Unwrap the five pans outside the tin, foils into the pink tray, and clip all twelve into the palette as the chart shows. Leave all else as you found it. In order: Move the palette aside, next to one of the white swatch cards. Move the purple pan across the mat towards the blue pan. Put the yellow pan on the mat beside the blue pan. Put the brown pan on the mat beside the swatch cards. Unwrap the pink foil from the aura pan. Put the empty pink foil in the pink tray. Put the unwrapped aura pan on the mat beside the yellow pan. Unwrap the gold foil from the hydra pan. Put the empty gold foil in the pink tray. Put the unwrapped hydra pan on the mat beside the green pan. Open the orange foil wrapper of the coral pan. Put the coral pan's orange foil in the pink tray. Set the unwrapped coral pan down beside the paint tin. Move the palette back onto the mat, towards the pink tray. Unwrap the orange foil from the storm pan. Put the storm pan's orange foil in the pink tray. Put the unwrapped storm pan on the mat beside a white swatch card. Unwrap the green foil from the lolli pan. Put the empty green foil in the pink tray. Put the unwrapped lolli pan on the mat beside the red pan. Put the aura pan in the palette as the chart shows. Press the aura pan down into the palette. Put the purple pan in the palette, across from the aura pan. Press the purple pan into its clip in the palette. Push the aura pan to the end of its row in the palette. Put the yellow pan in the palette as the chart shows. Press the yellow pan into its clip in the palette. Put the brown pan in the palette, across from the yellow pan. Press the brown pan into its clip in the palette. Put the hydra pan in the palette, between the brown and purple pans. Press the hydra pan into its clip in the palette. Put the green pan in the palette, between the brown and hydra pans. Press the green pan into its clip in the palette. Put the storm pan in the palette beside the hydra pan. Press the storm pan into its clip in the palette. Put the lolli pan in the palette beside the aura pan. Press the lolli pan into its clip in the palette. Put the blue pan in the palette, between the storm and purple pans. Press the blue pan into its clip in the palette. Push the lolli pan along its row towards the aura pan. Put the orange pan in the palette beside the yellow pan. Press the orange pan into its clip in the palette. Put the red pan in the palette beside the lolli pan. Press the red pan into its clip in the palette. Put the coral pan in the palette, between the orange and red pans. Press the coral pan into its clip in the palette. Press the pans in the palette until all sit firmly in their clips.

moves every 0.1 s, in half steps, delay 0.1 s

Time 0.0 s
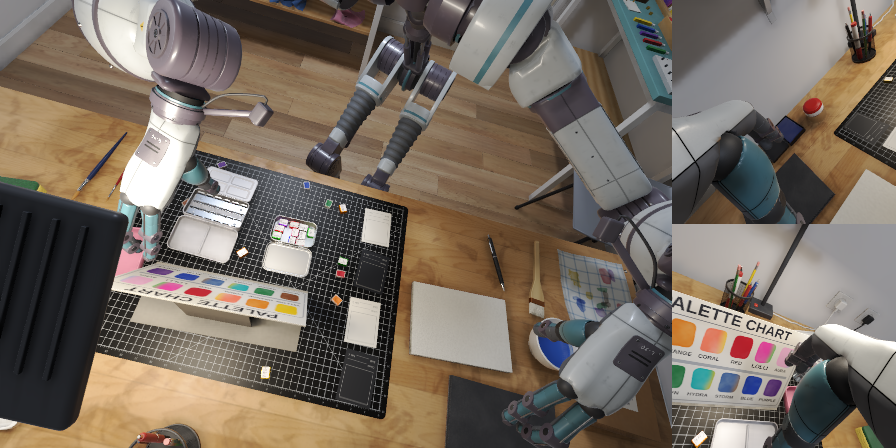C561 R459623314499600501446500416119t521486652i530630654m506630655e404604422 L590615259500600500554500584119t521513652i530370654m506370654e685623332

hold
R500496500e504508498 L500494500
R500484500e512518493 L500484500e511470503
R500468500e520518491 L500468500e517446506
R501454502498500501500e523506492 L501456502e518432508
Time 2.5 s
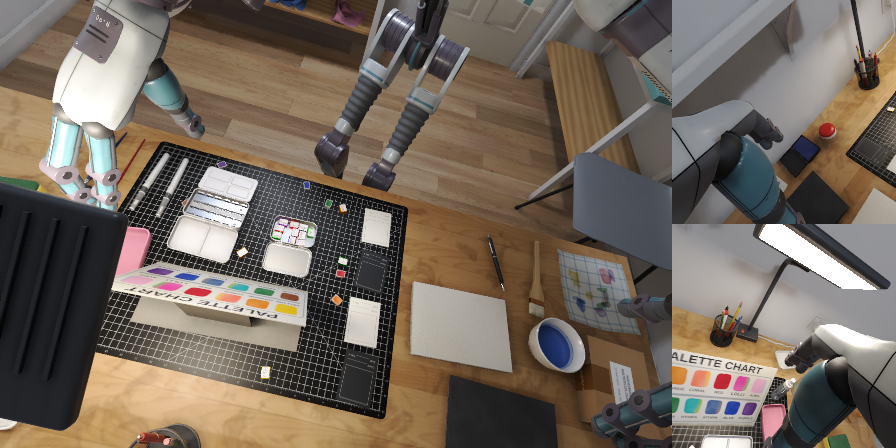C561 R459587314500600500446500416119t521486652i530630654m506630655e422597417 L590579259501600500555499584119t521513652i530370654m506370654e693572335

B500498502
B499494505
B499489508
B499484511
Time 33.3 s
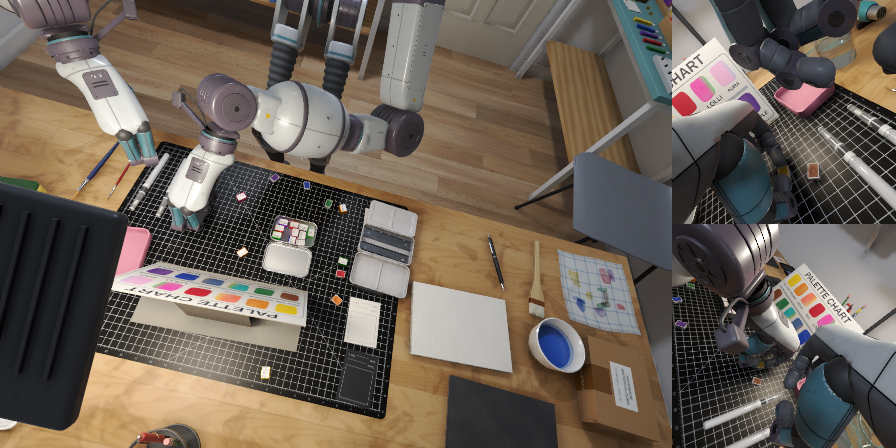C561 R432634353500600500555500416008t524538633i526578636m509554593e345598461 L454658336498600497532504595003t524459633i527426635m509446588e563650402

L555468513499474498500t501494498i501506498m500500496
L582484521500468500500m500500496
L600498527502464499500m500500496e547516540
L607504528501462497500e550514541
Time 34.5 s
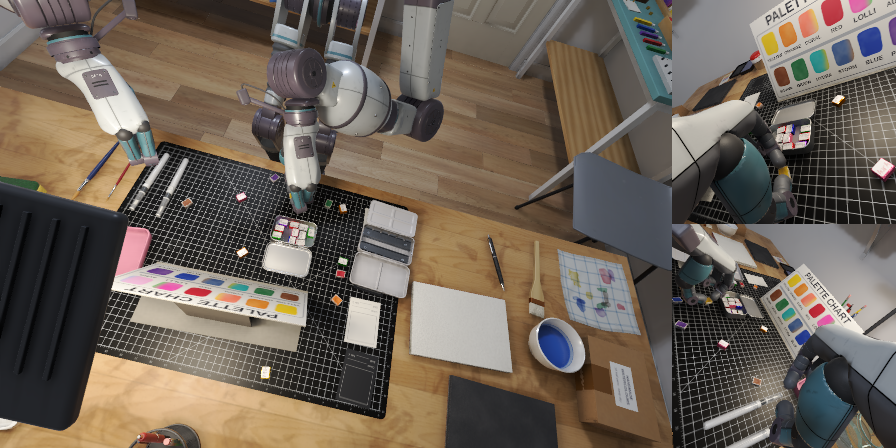C561 R432634353500600500555500416008t524538633i526578636m509554593e345598461 L504655348499600496466503594004t524459633i527427636m509444578e584656425

L503528501501494497500
L500514500
hold
hold
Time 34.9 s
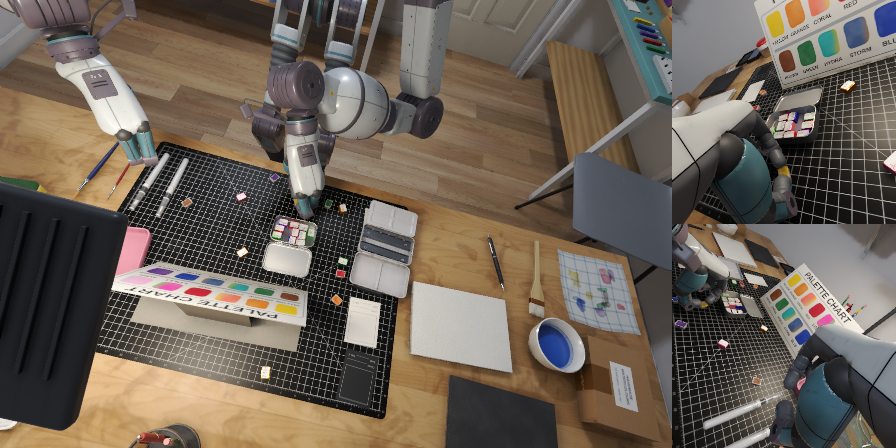C561 R432634353500600500555500416008t524538633i526578636m509554593e345598461 L506660349500600497461503592004t524459633i527427636m509444578e585657428

hold
Lt500497499i500503499
Lt499500500i500501500
Lt500501500i500499500
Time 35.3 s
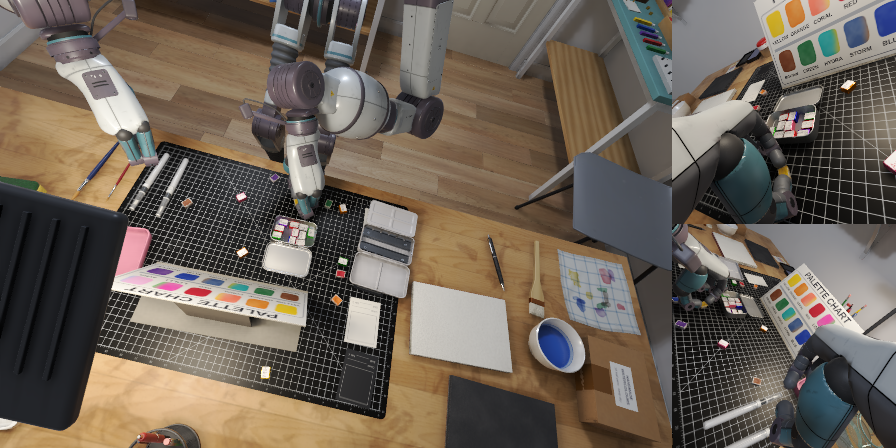C561 R432634353500600500555500416008t524538633i526578636m509554593e345598461 L506660349501600497461503592004t524459633i527427636m509444578e585657428

hold
Lt501502500i500498500
Lt500504500i499495500m500501506
Lt500504500i499494500m500500507
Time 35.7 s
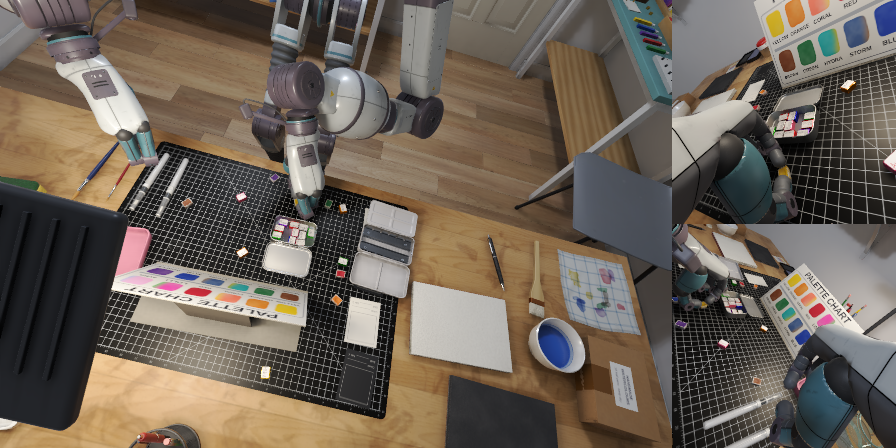C561 R432634353500600500555500416008t524538633i526578636m509554593e345598461 L506660349501600497461503592005t524460633i527426636m509444578e585657428

Lm500500507
Lt500501500i500498499m500500507
Lm500501506
R494492501 L500490500500502500500m500501505
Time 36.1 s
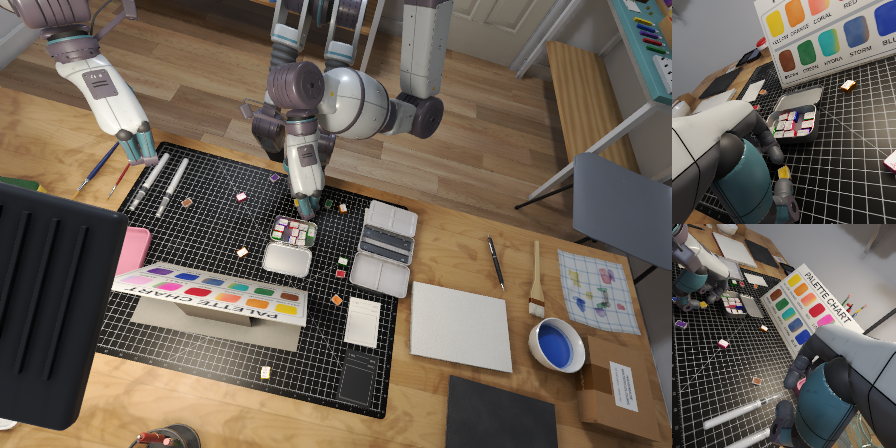C561 R432634353500600500555500416008t524538633i526578636m509554593e345598461 L506660349501600497461503592011t524464633i526420636m509444587e585657428

R481480503 L500472500500506500500m500501503
R469468506 L492460498500514500500
R462462510 L477458496500522500500m500500501
R464462509 L458466494500528500500
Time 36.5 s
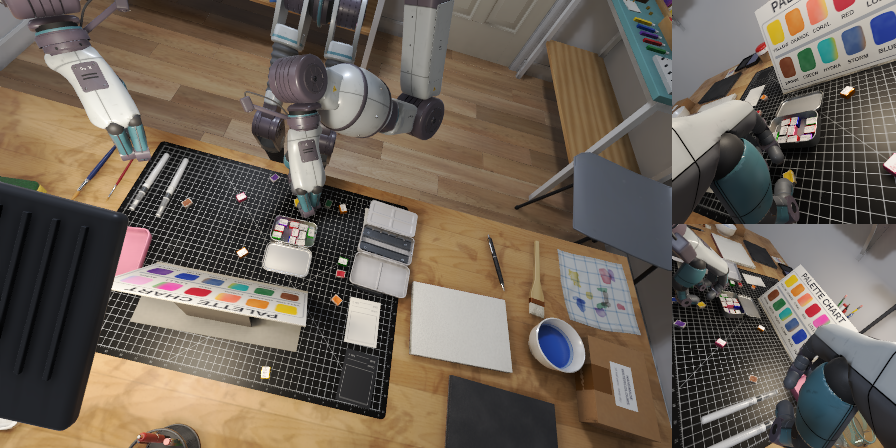C561 R428631353500600500555500416008t524538633i526578636m509554593e344595463 L505656349500600497465503594011t524464633i526420635m509446592e585656426

R471468505 L439480493500532500500e486488462
R481480503 L428492490500536500500e483488461
L425494489501538502500e481490462
L423494490501538502500e478492464
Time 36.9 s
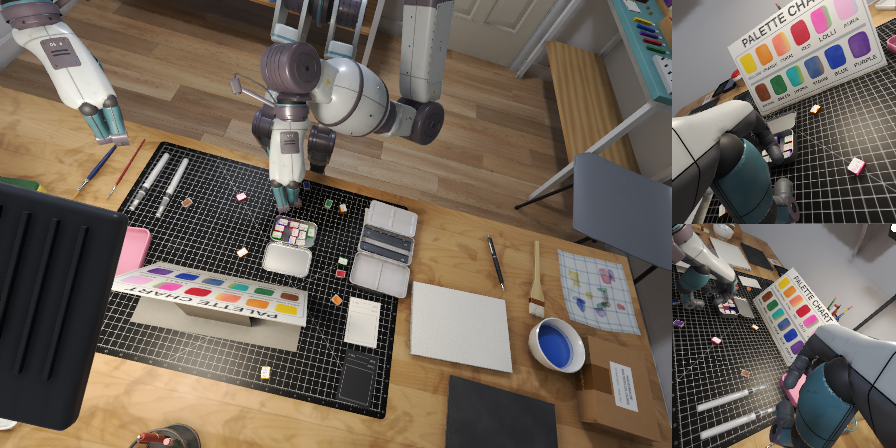C561 R422624355500600500555500416008t524538633i526578636m509554593e341589467 L494651347500600496487504599011t524464633i526420635m509446593e582654418

L423494490499538503500e476490465
L423494490499538503500e477490467
L423496490501538502500e476488465
L423494490501538502500e475486463
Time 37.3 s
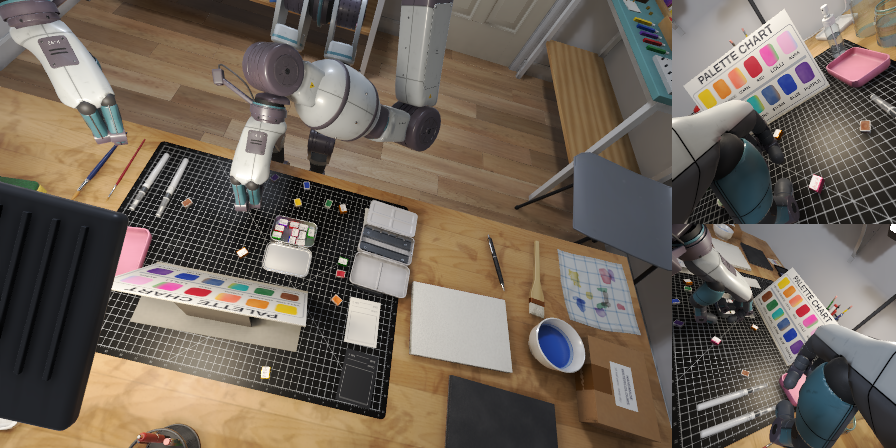C561 R422624355500600500555500416008t524538633i526578636m509554593e341589467 L478650345500600496514504599011t524464633i526420635m509446593e577652410

L423494490499538503500e473486464
L425494489499536503500e473486464
L425494489499536503500
L431496490502534504500
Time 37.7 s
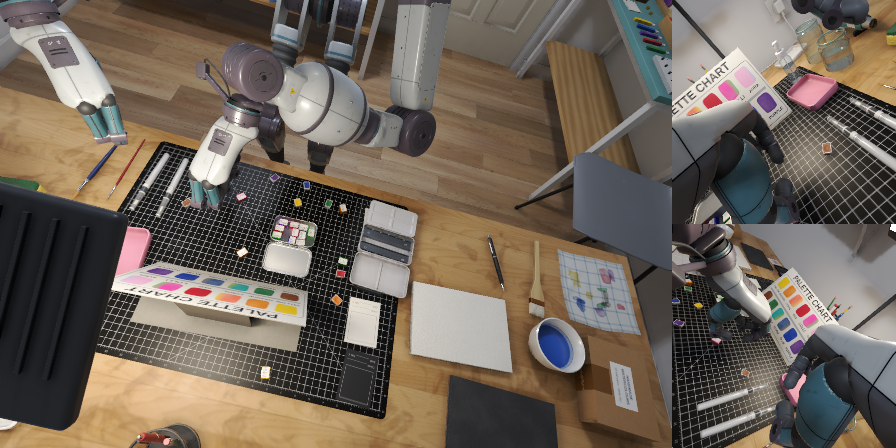C561 R422624355500600500555500416008t524538633i526578636m509554593e341589467 L463648343499600496539504592011t524464633i526420635m509446593e571649402

L441496492502530504500
L455496493501524502500
L468498495499516503500
R500500500 L477498496499510503500
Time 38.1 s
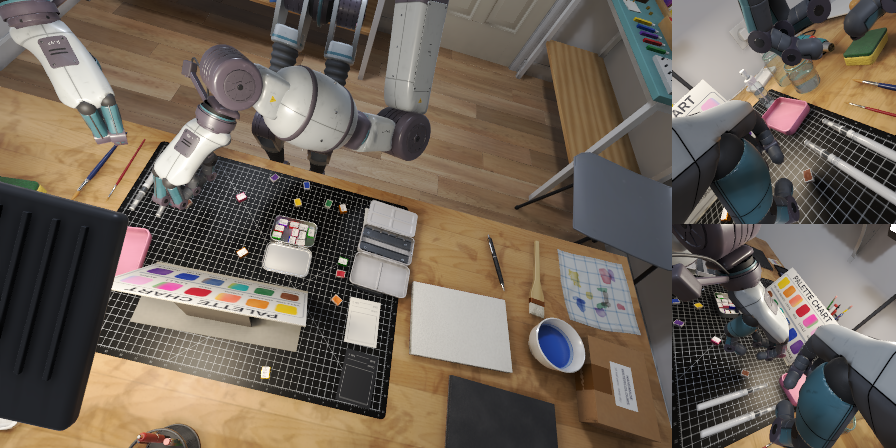C561 R422624355500600500555500416008t524538633i526578636m509554593e341589467 L450647341498600497558503581011t524464633i526420635m509446593e565645396

hold
hold
hold
hold
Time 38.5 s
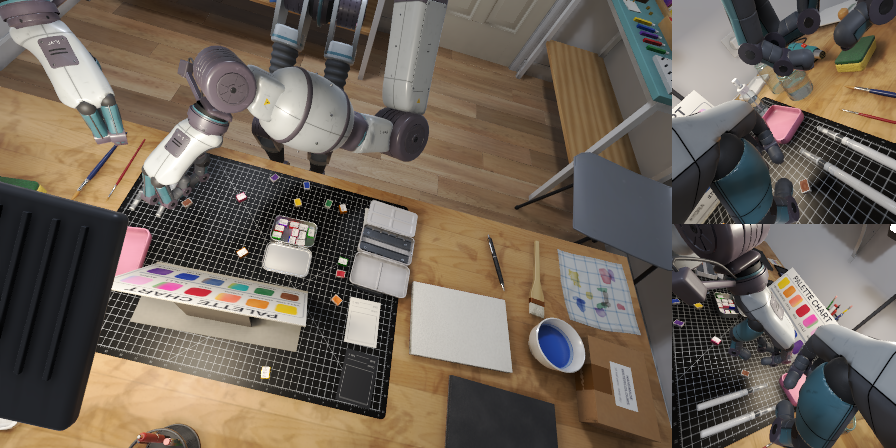C561 R422624355500600500555500416008t524538633i526578636m509554593e341589467 L447647341497600497562504579011t524464633i526420635m509446593e564645395

L497518504
L496536505503502501500
L495552507
L496552505
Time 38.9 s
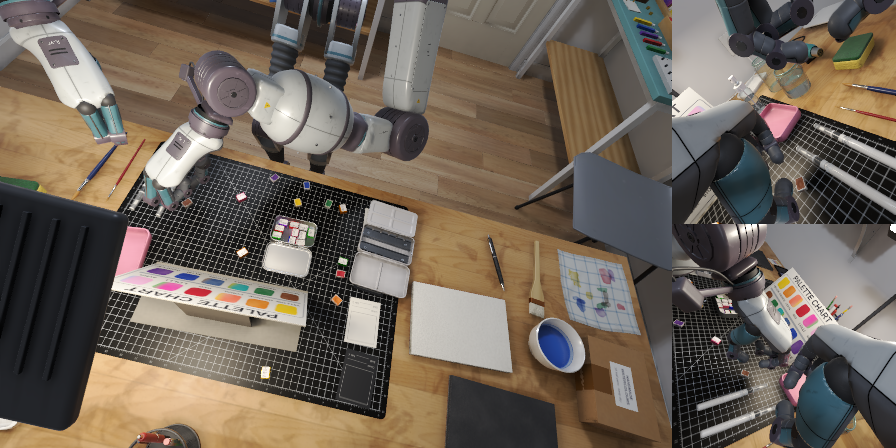C561 R422624355500600500555500416008t524538633i526578636m509554593e341589467 L447651342497600498562504578011t524464633i526420635m509446593e565646396

L497548504e513508516
L500534500
L500518500
hold
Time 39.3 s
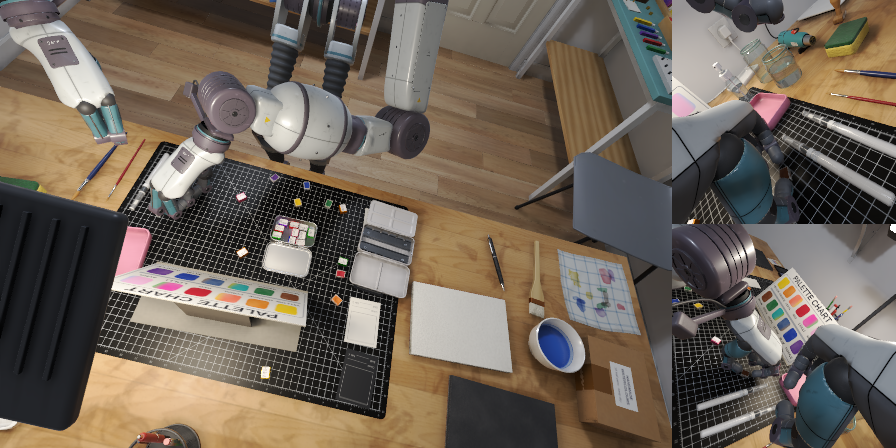C561 R422624355500600500555500416008t524538633i526578636m509554593e341589467 L446660342497600498562504578011t524464633i526420635m509446593e567648399

hold
hold
Lt500497500i500503500
Lt500495500i501505500
Lt500496500
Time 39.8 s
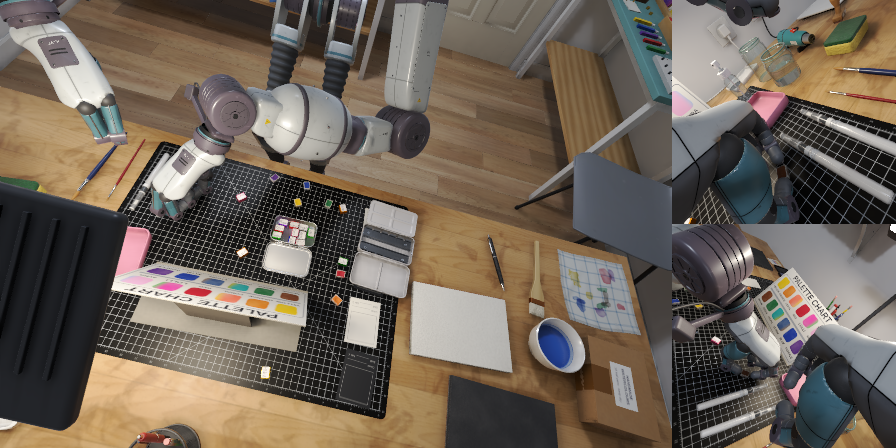C561 R422624355500600500555500416008t524538633i526578636m509554593e341589467 L446661342497600498562504578009t524463633i526421635m509446593e567648400

Lt500497500i501505500
Lt500498500i500505500
Lt500502500i499500500
Lt500500499i500501499m500500499
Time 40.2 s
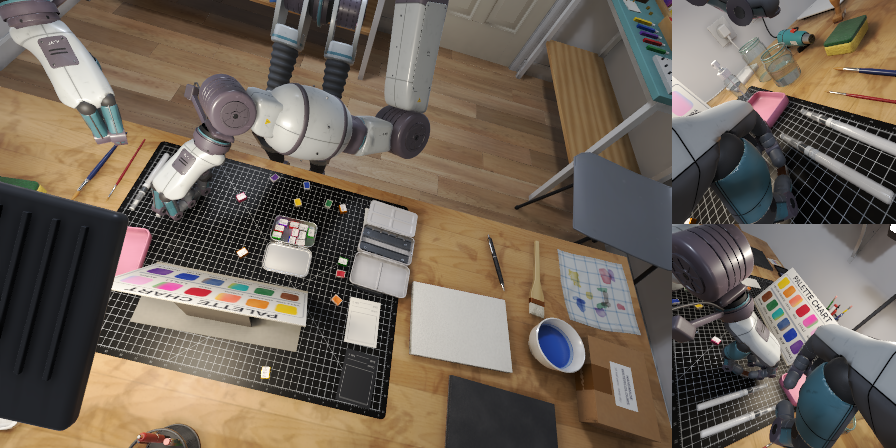C561 R422624355500600500555500416008t524538633i526578636m509554593e341589467 L446661342497600498562504578004t524460634i527426636m509446593e567648400

Lt500498498i500502498m500500497
L500490500500498500500m500501496
L500470500500494500500t500497499i500503499m500500496
L509452495500490500500m500500496
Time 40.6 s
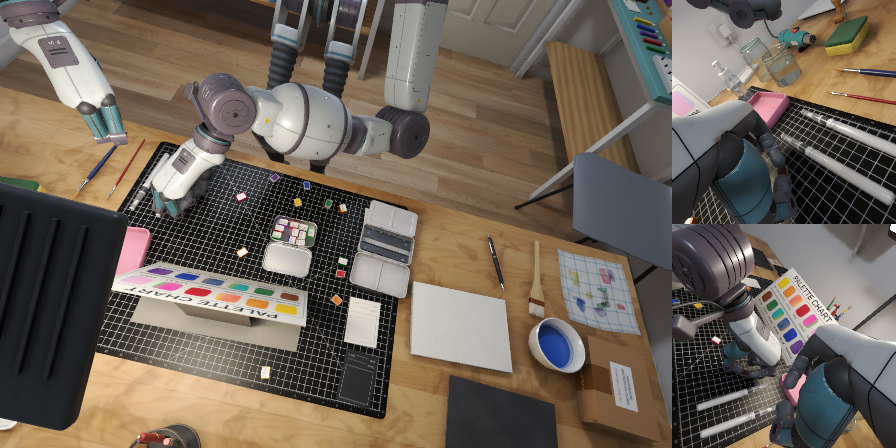C561 R422624355500600500555500416008t524538633i526578636m509554593e341589467 L446659342497600498562504579003t524460633i527426635m509446589e567648400

L527442487500486500500t501497499i501504499m500500496
L553442475500480500500t501496499i501505499m500500496
L575448466500476500500t501495498i501505498m500500496
L590456460500474500500t501494498i501505498m500500496e541488491
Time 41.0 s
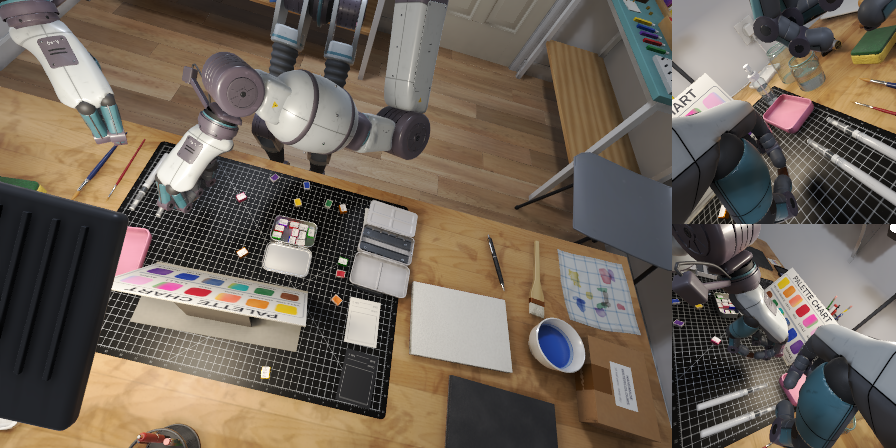C561 R422624355500600500555500416008t524538633i526578636m509554593e341589467 L454648339496600497552504585003t524460633i527427635m509446584e566647398

L595460457501472497500i501506498m500500496
L595458457501472497500m500499497
L595458457499472498500
L595458457499472498500
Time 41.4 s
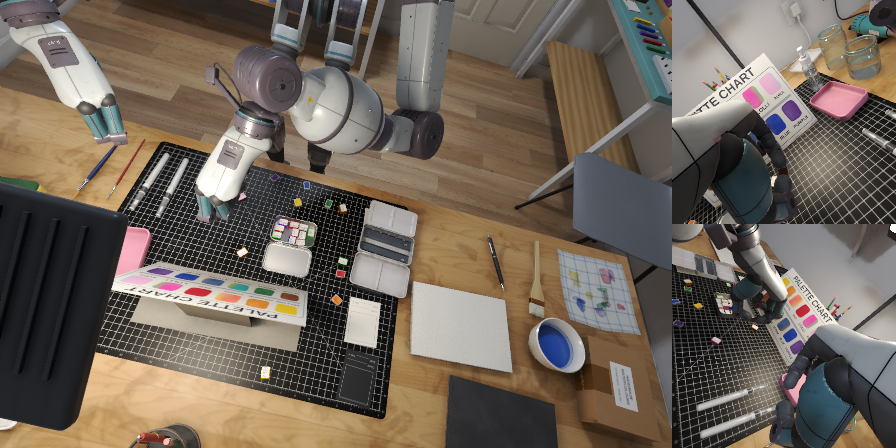C561 R422624355500600500555500416008t524538633i526578636m509554593e341589467 L473639330497600497534504594003t524460633i527427636m509445580e574645397

L595458457501472497500e539482488
L596460459502474499500e540480485
L597460460501474497500e542482488
L596470459499474498500e537484493
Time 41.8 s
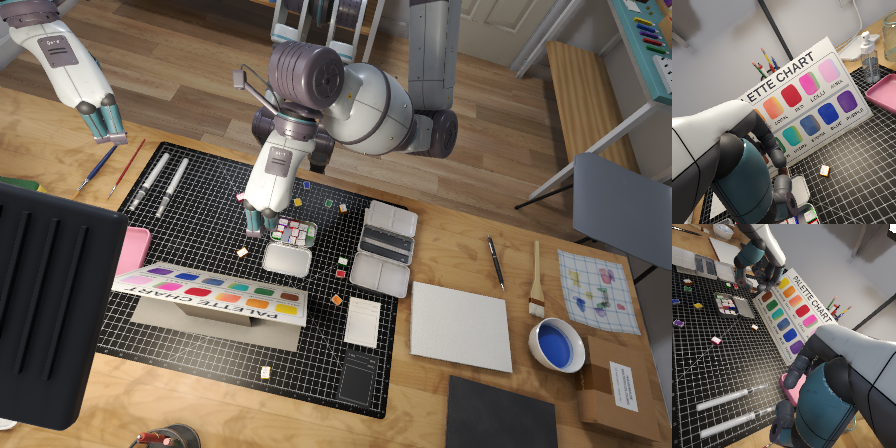C561 R422624355500600500555500416008t524538633i526578636m509554593e341589467 L493631322497600497516503599003t524460633i527428636m509445579e583641395

L592482451499472498500e536486499
L581510439501472497500e528490501
L559534424501474497500e511494499
L541552413499476498500e498498496
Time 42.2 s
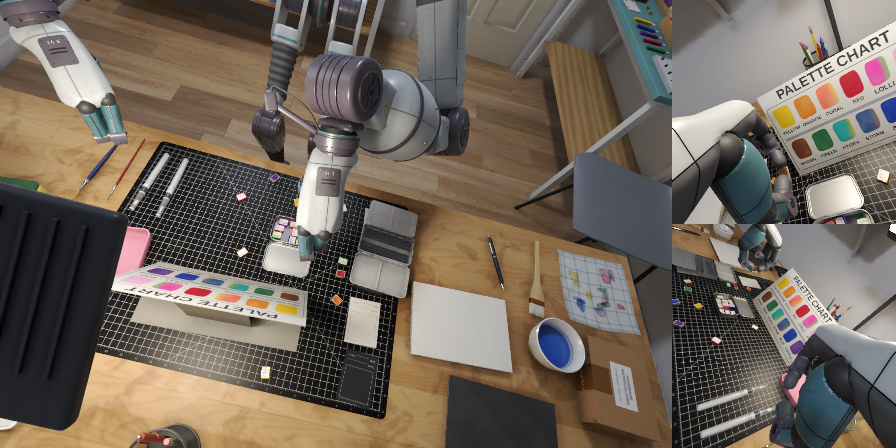C561 R422624355500600500555500416008t524538633i526578636m509554593e341589467 L510630311498600497497503600003t524460633i527428636m509445579e590639395

L535558410499478498500e492500493
L535558410499476498500e487498489
L535558410497476499500e483496486
L535556410497476499500
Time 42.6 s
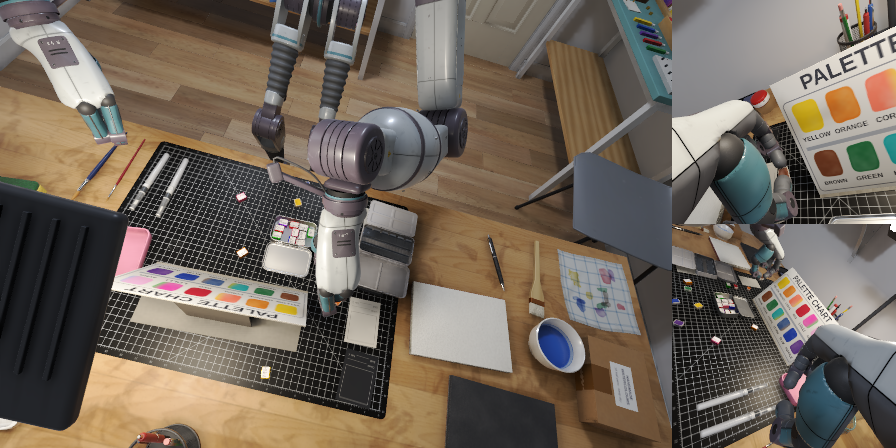C561 R422624355500600500555500416008t524538633i526578636m509554593e341589467 L518641293499600498480502598003t524460633i527428636m509445579e588638393

L534556413497478499500
L529556425497480499500
L520558445497484499500
L510556469497488499500
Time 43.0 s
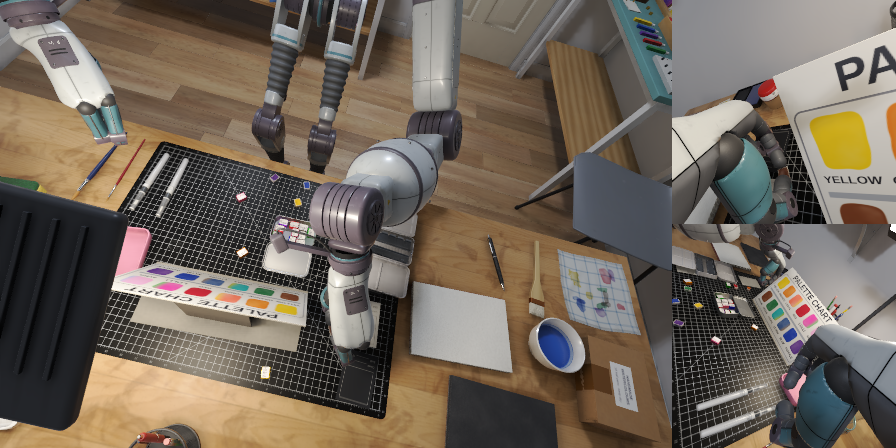C561 R422624355500600500555500416008t524538633i526578636m509554593e341589467 L525653276500600498465502594003t524460633i527428636m509445579e584637389

L502548487497492499500
L499530498
L498514501
hold
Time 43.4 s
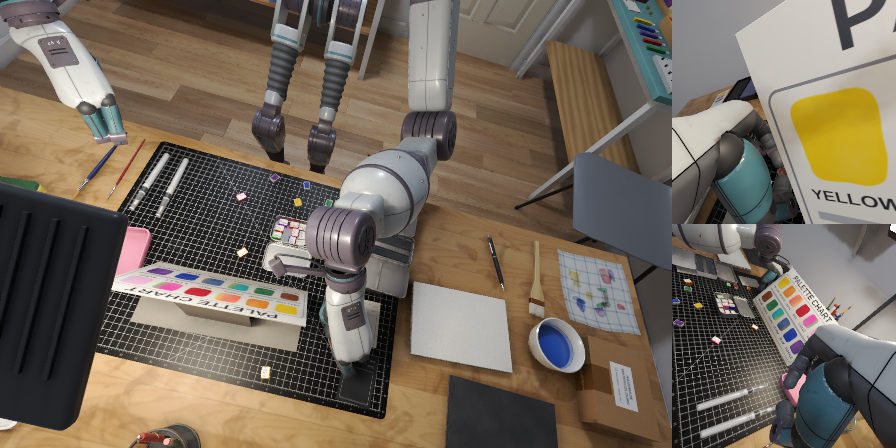C561 R422624355500600500555500416008t524538633i526578636m509554593e341589467 L526661273500600497461503592003t524460633i527427636m509445579e581638390

L497504499498500501500
L497502499
hold
L500500500
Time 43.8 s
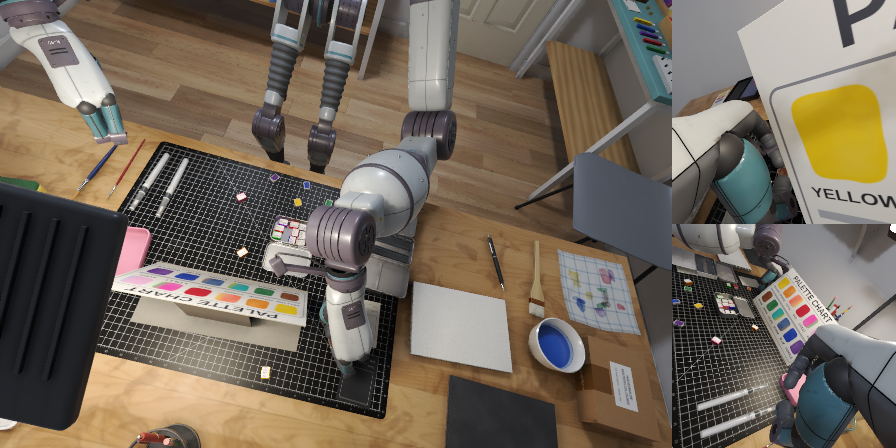C561 R422624355500600500555500416008t524538633i526578636m509554593e341589467 L526661273500600496461503592003t524460633i527427636m509445579e581639390

hold
hold
hold
Lt500496499i500504498
Lt500499500i500501500
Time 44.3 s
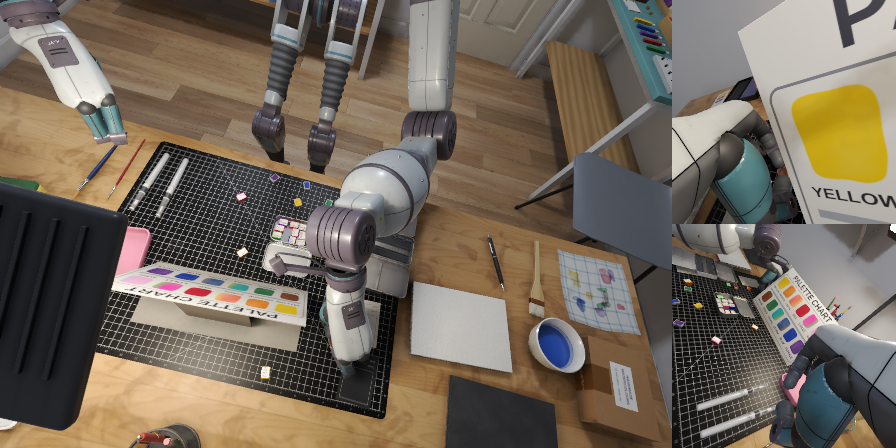C561 R422624355500600500555500416008t524538633i526578636m509554593e341589467 L526661273500600496461503592003t524460633i527427636m509445579e581639390

Lt500501500i500499500
hold
Lt500502500i500498500
Lt500503500i499495500m500501504
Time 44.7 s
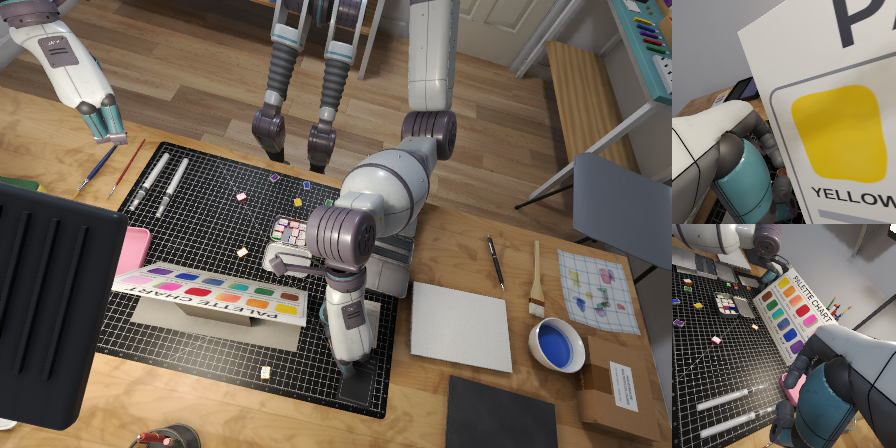C561 R422624355500600500555500416008t524538633i526578636m509554593e341589467 L526661273500600496461503592004t524460633i527427636m509445579e581639390

Lt500505500i499493499m500501508
Lt500503500m500502509
Lt500501500m500500508
Lt500499500m500499505
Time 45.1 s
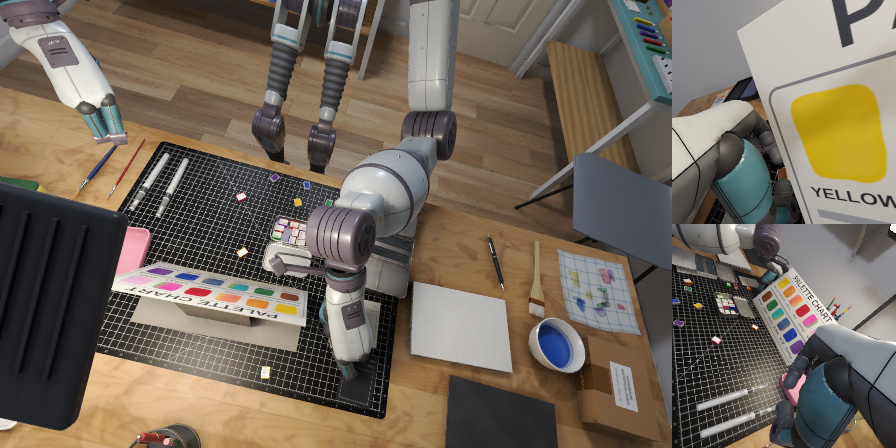C561 R422624355500600500555500416008t524538633i526578636m509554593e341589467 L526661273500600496461503592011t524465633i526420635m509446587e581639390

L500494500m500499503
L500478500m500500502
L498454501500498500500
L493432508500496500500m500500501
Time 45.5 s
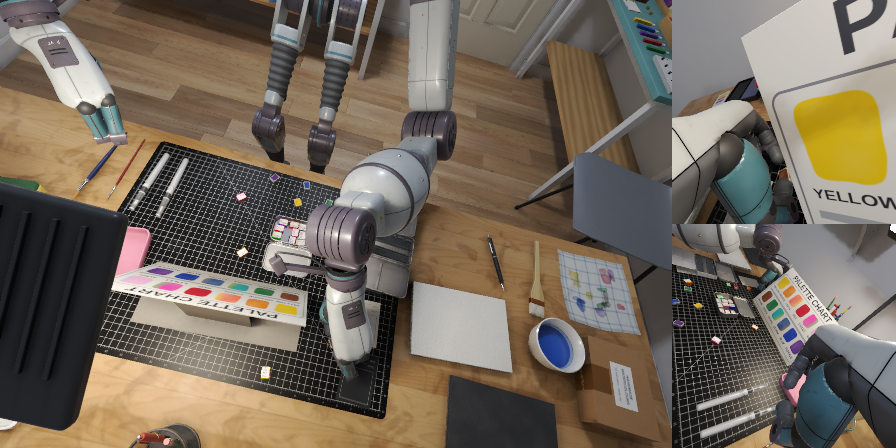C561 R422624355500600500555500416008t524538633i526578636m509554593e341589467 L526659273500600496461503592011t524464633i526419635m509446592e581638390

L489418517502494499500
L483408528502492499500e487480473
L479398532502492499500
L476396536502492499500
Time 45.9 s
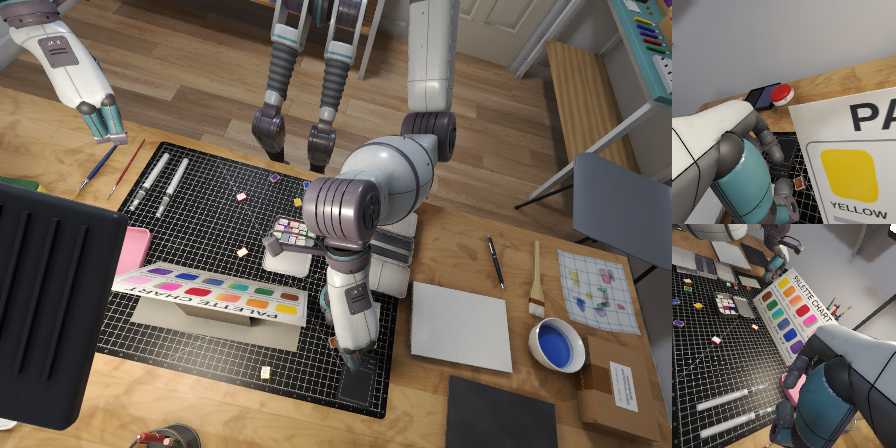C561 R422624355500600500555500416008t524538633i526578636m509554593e341589467 L524643277500600496457503590011t524464633i526419635m509446593e579636386

L474404540502492499500
L469422547502492499500
L464438550502492499500e441506492
L465460544502494499500e387538523
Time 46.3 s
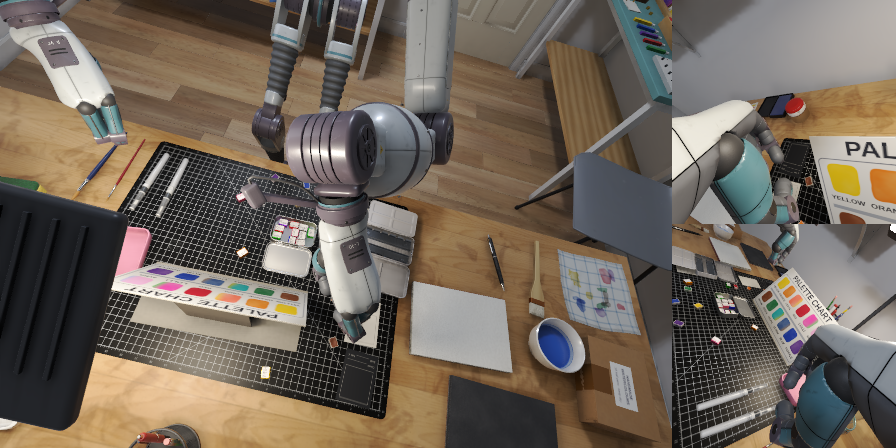C561 R422624355500600500555500416008t524538633i526578636m509554593e341589467 L519624285500600496452504588011t524464633i526419635m509446593e574632380

L471486539e364552548
L476502536504496498500e387542548
L480504534e419526540
L481502531501496497500e432520535
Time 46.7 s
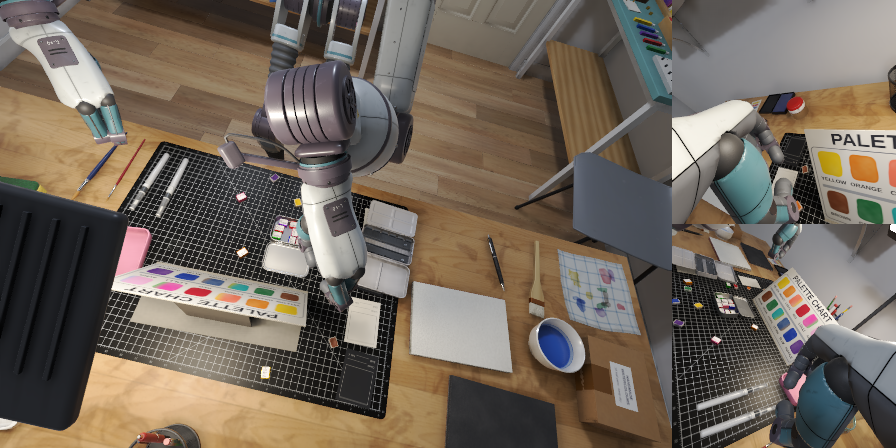C561 R422624355500600500555500416008t524538633i526578636m509554593e341589467 L513618293499600497449502586011t524464633i526419635m509446593e551640387

L478502535e432520538
L462502555501496497500e403524556
L445500578501492497500e379524578
L435500593501492497500e375520592
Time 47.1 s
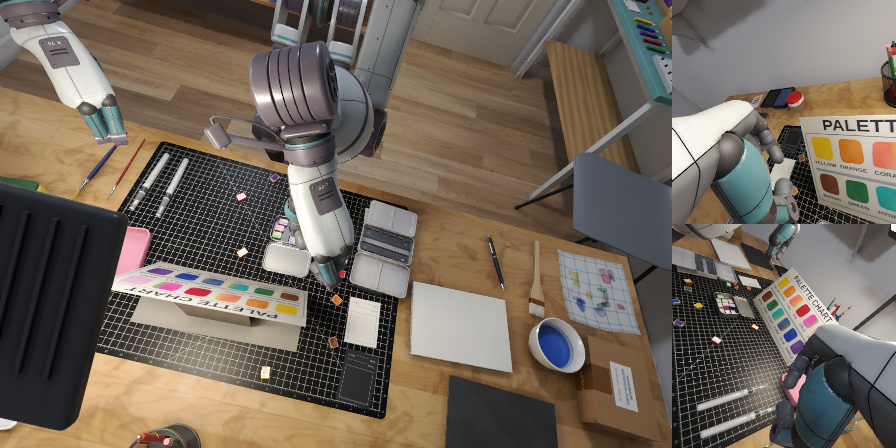C561 R422624355500600500555500416008t524538633i526578636m509554593e341589466 L508618301499600497447502585011t524464633i526419635m509446593e536645396

L434500596500492496500e389514593
L436502595501492497500e401508594
L438502594501490497500e412504592
L438506594501490497500e425502592
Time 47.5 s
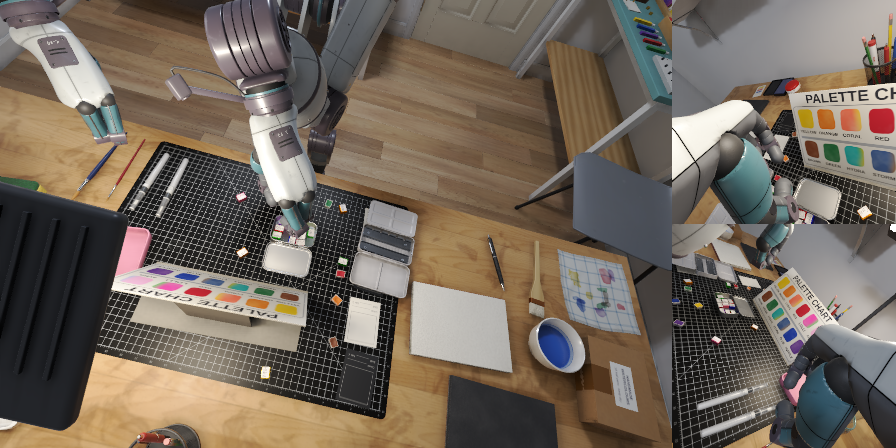C561 R422624355500600500555500416008t524538633i526578636m509554593e341589467 L495618320500600496442503581011t524464633i526419635m509446593e512648415

L438514594503492496500e441504592
L446540580502492499500e476512584
L456570565502490499500e515526572
L466592551502490499500e542534559
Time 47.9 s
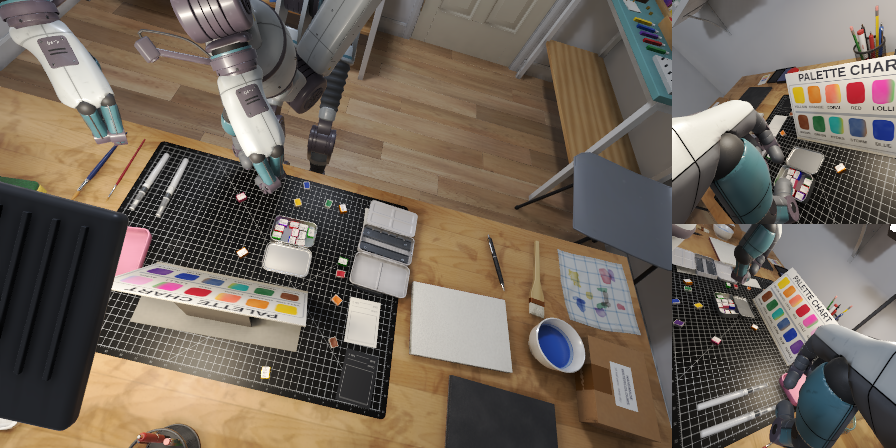C561 R422624355500600500555500416008t524538633i526578636m509554593e341589466 L484621338500600496437503577011t524464633i526419635m509446593e501649434

L472596541503492501500e553532546
L477588533503494501500e550526536
L481576529503494501500e543522529
L486558524e531516519
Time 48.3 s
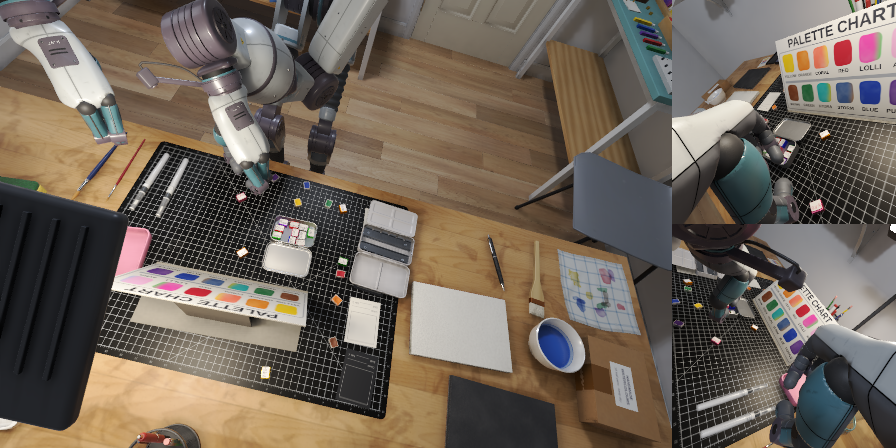C561 R422624355500600500555500416008t524538633i526578636m509554593e341589467 L478640347501600497432503573011t524464633i526419635m509446593e511656444

L491540516501496502500e523510512
L495522507
hold
hold
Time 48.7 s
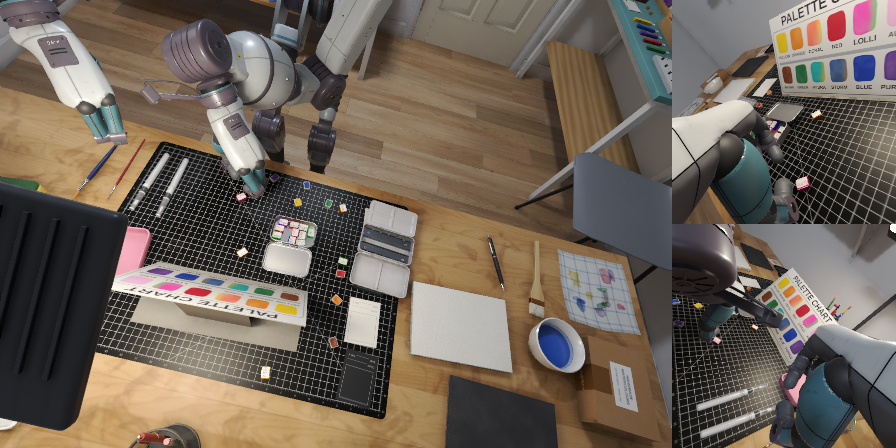C561 R422624355500600500555500416008t524538633i526578636m509554593e341589467 L475649351501600497430503571011t524464633i526419635m509446593e516658447

hold
L498516496500506500500e524508489
L496534493499510498500e547512481
L498548492499510498500e559514479
